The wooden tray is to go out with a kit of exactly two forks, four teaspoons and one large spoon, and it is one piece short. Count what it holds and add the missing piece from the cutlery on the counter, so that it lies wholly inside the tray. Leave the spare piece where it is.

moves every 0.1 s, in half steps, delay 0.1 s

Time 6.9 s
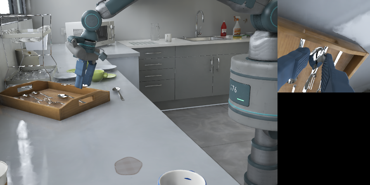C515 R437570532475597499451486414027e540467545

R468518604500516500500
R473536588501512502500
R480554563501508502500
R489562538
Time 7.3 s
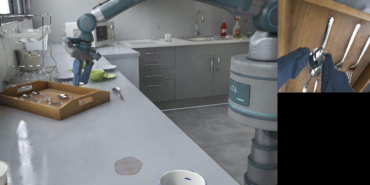C515 R430574553475597501443486419027e536475555

R496560518
R500546504
R502534499
R504520498
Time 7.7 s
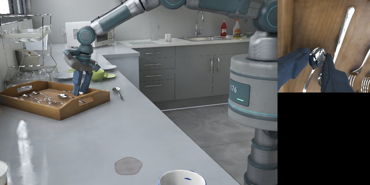C515 R429586558475597501442486420027e533485558

hold
hold
hold
hold
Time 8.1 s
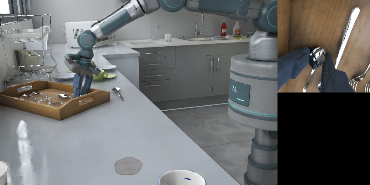C515 R429589558475597501442486420027e533487558

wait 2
R505494497
hold
R505494497
hold
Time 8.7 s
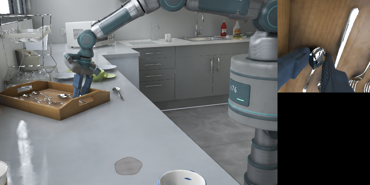C515 R429589558475597501442486420027e533487558

hold
R504496500500500500510
R504496500500500500506
hold
hold
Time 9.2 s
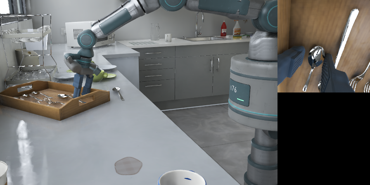C515 R429589558475597501442486420035e533486558

R504496498
R504484498
R504466498
R504442498
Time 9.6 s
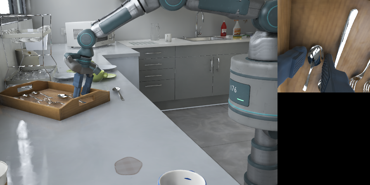C515 R429587558475597501442486420033e533486558

R506422499500500500537
R521410500
R537408501
R556414499
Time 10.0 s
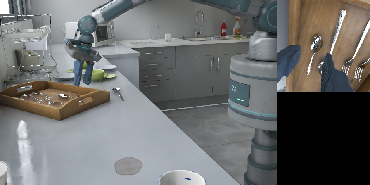C515 R431572558475597501442486420054e536475558

R570422499
R577432499
R578442501502500499500
R569454501
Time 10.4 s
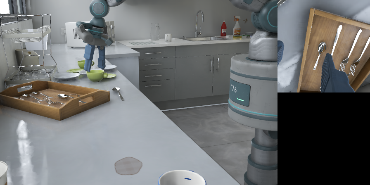C515 R444557558474597501442486420070e546454558

R558462498
R536476499
hold
R504498500
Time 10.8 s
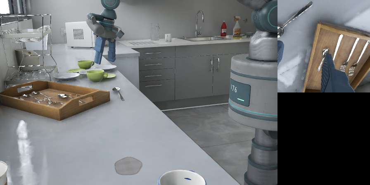C515 R454551558474597502442486420070e554442558

R502498499
hold
hold
hold
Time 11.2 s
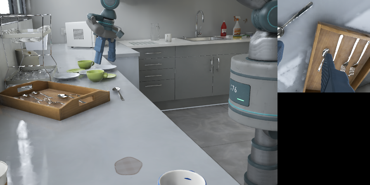C515 R454551558475597502442486420070e554442558

hold
hold
hold
hold
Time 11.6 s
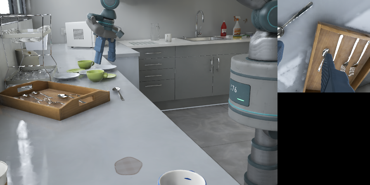C515 R454551558475597502442487420070e554442558

hold
hold
hold
hold
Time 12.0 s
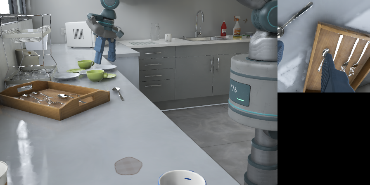C515 R454551558475597502442487420070e554442558

done
